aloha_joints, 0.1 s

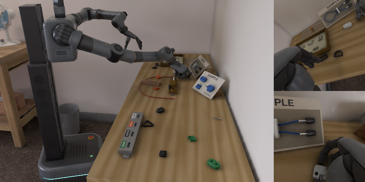R joints 63 8 -45 31 16 -54 100, 816 -98 1, 27 32 -91, 66 -74 -6, 22, tips 17 19 108, 26 73 109, 6 44 75, -13 40 67. L joints 60 86 -54 120 -113 65 -125, 520 199 148, 0 0 -100, -100 0 0, 96, tips 17 13 122, 29 -106 123, 6 -107 125, -18 -107 121. Torso joints 593. Base. Camera 230 -1585 592, 16 90 -40, 98 -18 -2
[1.043, 1.504, -0.942, 2.091, -1.979, 1.139, -2.183, 1.00, 0.017, 0.013, 0.122, 0.029, -0.106, 0.123, 0.006, -0.107, 0.125, -0.018, -0.107, 0.121, 1.100, 0.137, -0.783, 0.537, 0.274, -0.946, 1.741, 0.23, 0.017, 0.019, 0.108, 0.026, 0.073, 0.109, 0.006, 0.044, 0.075, -0.013, 0.040, 0.067, 0.593, 0.000, 0.000, 0.000]

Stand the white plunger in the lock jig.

[1.043, 1.502, -0.943, 2.089, -1.979, 1.139, -2.184, 1.00, 0.017, 0.013, 0.122, 0.029, -0.106, 0.123, 0.006, -0.107, 0.125, -0.018, -0.107, 0.121, 1.115, 0.116, -0.794, 0.482, 0.282, -0.914, 1.744, 0.25, 0.017, 0.019, 0.108, 0.026, 0.074, 0.109, 0.006, 0.044, 0.075, -0.013, 0.040, 0.067, 0.593, 0.000, 0.000, 0.000]
